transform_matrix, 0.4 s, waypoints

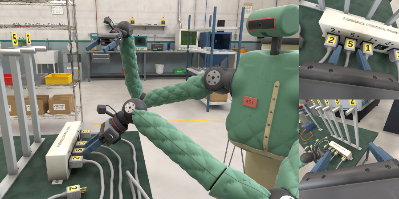R 567 -609 384, 89 12 -43, 14 -99 2, 110. L 795 -330 62, 63 -47 -62, -60 -80 0, 44. Camera 1159 346 433, -68 -69 -25, -72 70 1
right matrix: 0.424 0.141 0.895 0.567 0.075 -0.990 0.121 -0.609 0.903 0.016 -0.430 0.384; gripper: 0.110
left matrix: 0.496 -0.598 0.630 0.795 -0.371 -0.802 -0.469 -0.330 0.785 -0.001 -0.619 0.062; gripper: 0.044

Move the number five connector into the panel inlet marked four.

right matrix: 0.422 0.142 0.895 0.567 0.076 -0.990 0.121 -0.609 0.903 0.017 -0.429 0.384
left matrix: 0.495 -0.598 0.631 0.814 -0.369 -0.802 -0.470 -0.344 0.787 -0.001 -0.617 0.043
